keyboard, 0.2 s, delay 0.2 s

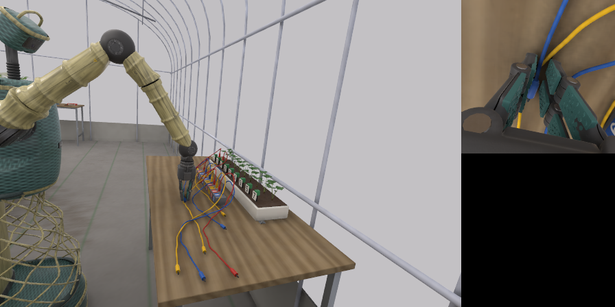R -173 477 1076, 0 100 -1, 96 0 28, 16. Base. Camera 498, 2 23 97, 100 -10 0

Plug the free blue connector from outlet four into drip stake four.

> x16
